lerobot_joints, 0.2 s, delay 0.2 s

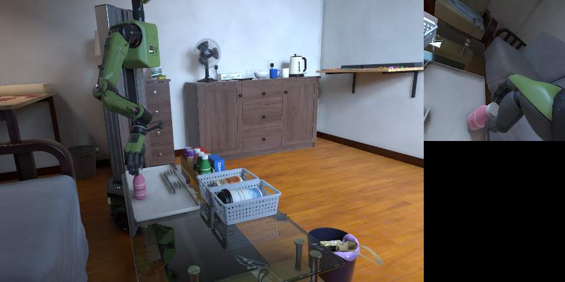R joints 3 36 69 -64 72, 412 -539 543, -5 -1 -100, 30 -95 -1, 40, tips 15 20 124, 24 75 125, 6 74 125, -10 40 66. Torso joints 558. Base. Camera 1142 -1345 903, -44 87 -24, 90 44 -4
{"j1.pos": 3.2, "j2.pos": 35.7, "j3.pos": 69.5, "j4.pos": -63.9, "j5.pos": 72.0, "grip.pos": 42, "thumb_x.pos": 14.7, "thumb_y.pos": 19.5, "thumb_z.pos": 124.3, "index_x.pos": 23.8, "index_y.pos": 74.6, "index_z.pos": 125.1, "middle_x.pos": 6.1, "middle_y.pos": 74.4, "middle_z.pos": 124.9, "ring_x.pos": -10.4, "ring_y.pos": 40.0, "ring_z.pos": 65.5, "t1.pos": 558.4, "forward.pos": 0.0, "left.pos": 0.0, "turn_left.pos": 0.0}

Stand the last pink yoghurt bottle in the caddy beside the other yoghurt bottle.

{"j1.pos": 3.2, "j2.pos": 35.7, "j3.pos": 69.5, "j4.pos": -64.0, "j5.pos": 72.1, "grip.pos": 33, "thumb_x.pos": 14.6, "thumb_y.pos": 24.0, "thumb_z.pos": 124.4, "index_x.pos": 23.7, "index_y.pos": 71.3, "index_z.pos": 125.0, "middle_x.pos": 6.2, "middle_y.pos": 70.5, "middle_z.pos": 124.9, "ring_x.pos": -10.5, "ring_y.pos": 40.0, "ring_z.pos": 65.8, "t1.pos": 558.4, "forward.pos": 0.0, "left.pos": 0.0, "turn_left.pos": 0.0}
